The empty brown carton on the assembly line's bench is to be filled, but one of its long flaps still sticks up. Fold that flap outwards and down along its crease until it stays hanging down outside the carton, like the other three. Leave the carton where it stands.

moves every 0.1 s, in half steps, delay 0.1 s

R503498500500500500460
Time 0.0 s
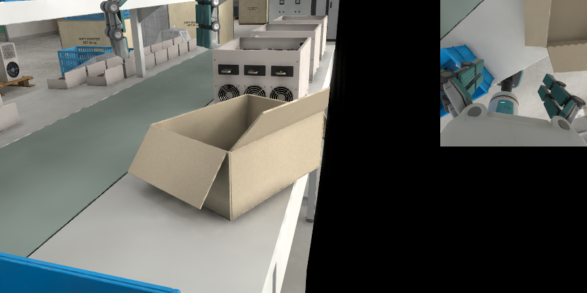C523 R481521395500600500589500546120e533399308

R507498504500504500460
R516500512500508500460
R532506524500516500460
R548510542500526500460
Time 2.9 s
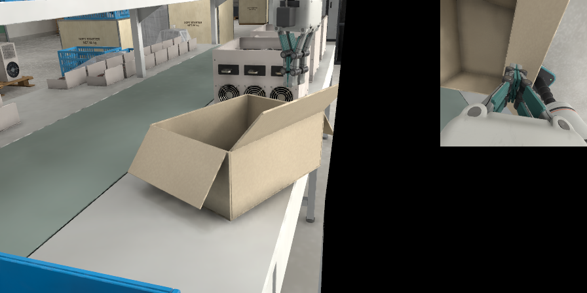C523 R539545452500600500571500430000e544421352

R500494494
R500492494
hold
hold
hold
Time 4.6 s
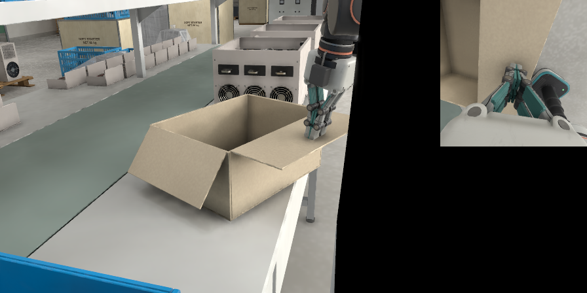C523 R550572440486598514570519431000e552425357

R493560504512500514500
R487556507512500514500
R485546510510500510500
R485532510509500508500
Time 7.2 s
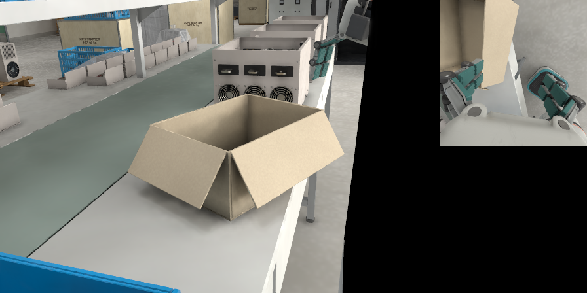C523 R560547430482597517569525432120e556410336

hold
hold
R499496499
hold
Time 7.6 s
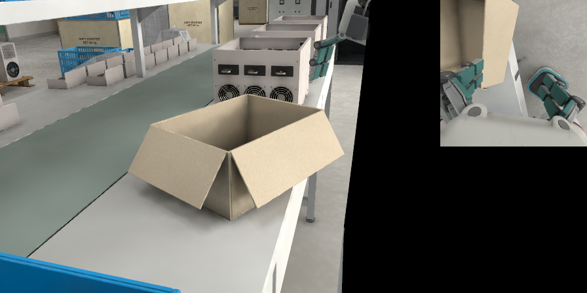C523 R560547430482597517569525432120e556410336

hold
hold
hold
hold
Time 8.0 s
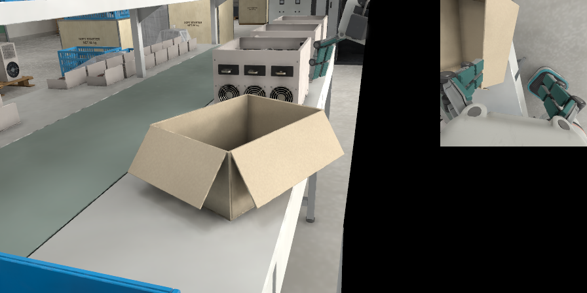C523 R560547430482597517569525432120e556410336

done
